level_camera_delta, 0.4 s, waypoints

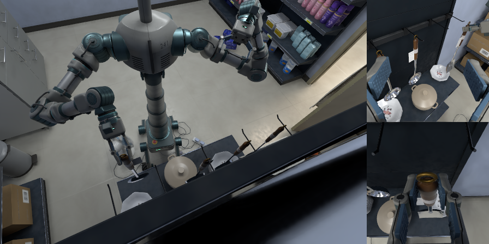R -162 616 195, 35 56 -75, -91 1 -42, 26. L 205 442 522, -35 24 -91, -94 -9 34, 96. Camera 1944, 5 87 49, 100 -6 0

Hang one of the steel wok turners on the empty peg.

R446508455500500500474 L499500500500500500500
